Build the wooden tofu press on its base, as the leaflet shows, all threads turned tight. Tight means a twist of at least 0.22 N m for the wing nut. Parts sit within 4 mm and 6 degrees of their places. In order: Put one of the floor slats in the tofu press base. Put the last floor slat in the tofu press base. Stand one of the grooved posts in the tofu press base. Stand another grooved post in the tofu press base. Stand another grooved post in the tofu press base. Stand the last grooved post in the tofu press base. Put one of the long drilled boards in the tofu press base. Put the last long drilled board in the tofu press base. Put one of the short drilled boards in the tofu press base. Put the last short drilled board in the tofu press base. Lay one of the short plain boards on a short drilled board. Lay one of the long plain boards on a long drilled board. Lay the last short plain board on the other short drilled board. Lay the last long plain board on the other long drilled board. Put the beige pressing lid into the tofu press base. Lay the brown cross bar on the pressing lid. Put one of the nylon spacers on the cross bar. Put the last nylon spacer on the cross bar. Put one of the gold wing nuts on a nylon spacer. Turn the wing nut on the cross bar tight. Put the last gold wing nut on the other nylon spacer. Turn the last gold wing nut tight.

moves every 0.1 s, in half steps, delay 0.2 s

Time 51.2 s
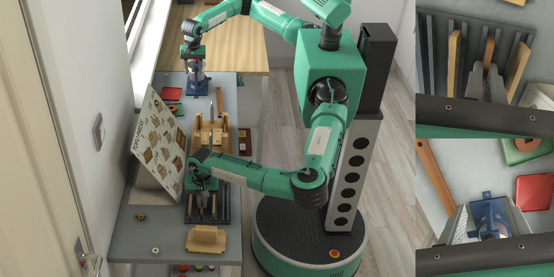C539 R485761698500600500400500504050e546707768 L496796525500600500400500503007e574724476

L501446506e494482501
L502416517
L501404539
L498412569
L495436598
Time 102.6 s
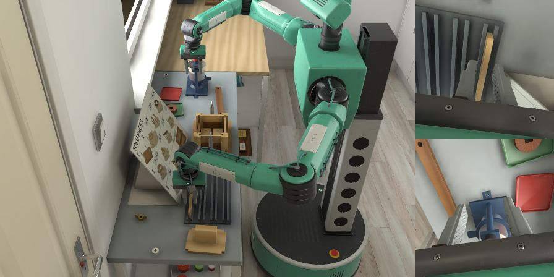C539 R485761698500600500400500504050e546707768 L486791525501600500400501504023e566722479

hold
hold
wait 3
L503496503
Le493492502
hold
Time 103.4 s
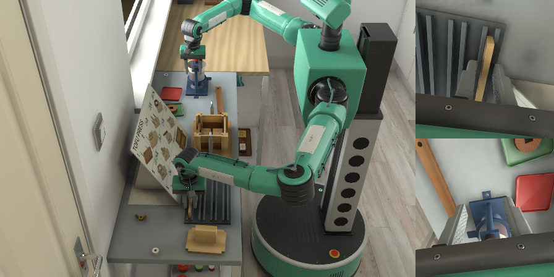C539 R485761698500600500400500504050e546707768 L485796525501600500400501504023e565724480

L501498502
hold
hold
L502498500500500500477
hold
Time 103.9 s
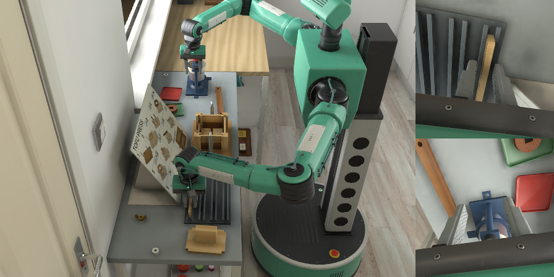C539 R485761698500600500400500504050e546707768 L486796526501600500400501504023e565723480

hold
hold
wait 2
L501488502
L501474502
L504456517
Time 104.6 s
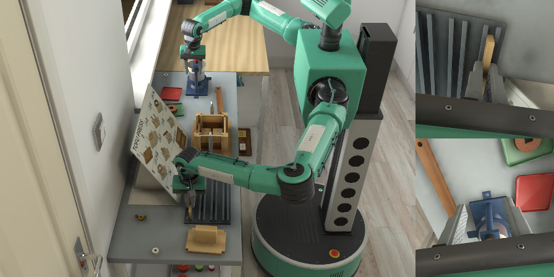C539 R485761698500600500400500504050e546707768 L486796526501600500400501504007e565722480

L506438545
L505436575
L505450600
L506462612e438486537
L508466615500500500500e437484538
